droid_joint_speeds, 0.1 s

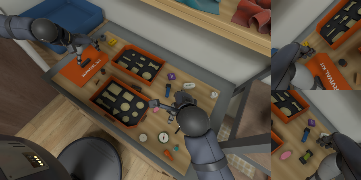R joints 47 67 -45 124 56 -74 40, 498 -272 129, 0 0 -100, 98 17 0, 96, tips 15 -12 123, 21 106 124, 4 106 125, -13 107 122, -28 104 102. L joints 82 57 -85 121 54 -70 59, 521 189 131, 0 0 -100, -99 17 0, 96, tips 15 12 123, 21 -106 124, 4 -106 125, -13 -107 122, -28 -104 102. Torso joints 648. Base. Camera 249 -218 642, 41 21 -89, 52 -85 4

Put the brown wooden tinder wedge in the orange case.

[0.01, -0.02, 0.00, 0.02, -0.01, -0.03, 0.02, 0.00, 0.000, 0.000, 0.000, 0.000, 0.000, 0.000, 0.000, 0.000, 0.000, 0.000, 0.000, 0.000, 0.000, 0.000, 0.000, 0.00, 0.03, 0.00, 0.01, 0.00, 0.02, -0.01, 0.00, 0.000, 0.000, 0.000, 0.000, 0.000, 0.000, 0.000, 0.000, 0.000, 0.000, 0.000, 0.000, 0.000, 0.000, 0.000, 0.000, 0.005, 0.000, -0.14]
